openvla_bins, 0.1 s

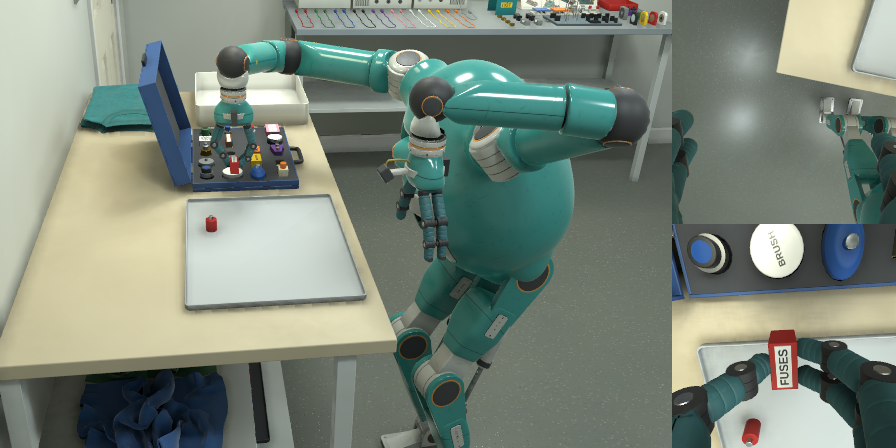R -242 -155 1826, -5 88 46, 99 -3 16, 16, tips 0 -17 146, 12 16 147, -12 16 147. L 140 12 1312, -5 89 46, -31 -45 84, 126, tips 0 75 145, 12 -74 147, -12 -74 147. Base. Camera 827, 4 -88 -46

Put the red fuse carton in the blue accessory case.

138 119 144 128 127 128 2 128 128 128 128 128 128 128 128 128 128 128 128 128 128 128 255 128 128 128 128 128 128 128 128 128 128 128 128
